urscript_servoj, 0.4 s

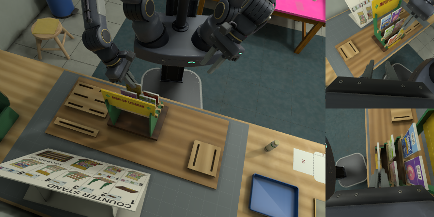R joints 24 14 19 110 4 51 96, 426 -194 163, 12 46 -88, 97 -26 0, 5. L joints 13 3 34 111 1 46 -40, 410 71 274, 30 -47 -83, -84 -54 0, 31. Torso joints 474. Base. Camera 914 -93 874, -48 2 -88, -4 100 5
servoj([0.4123, 0.2437, 0.3343, 1.9149, 0.0740, 0.8836, 1.6756]) # right
rq_move(243) # right
servoj([0.2230, 0.0505, 0.5970, 1.9451, 0.0141, 0.8074, -0.6995]) # left
rq_move(183) # left
set_torso([0.474])
set_base([0.000, 0.000, 0.0000])

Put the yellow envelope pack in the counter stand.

servoj([0.4137, 0.2558, 0.3304, 1.9231, 0.0722, 0.8646, 1.6691]) # right
rq_move(255) # right
set_base([0.000, 0.000, 0.0006])
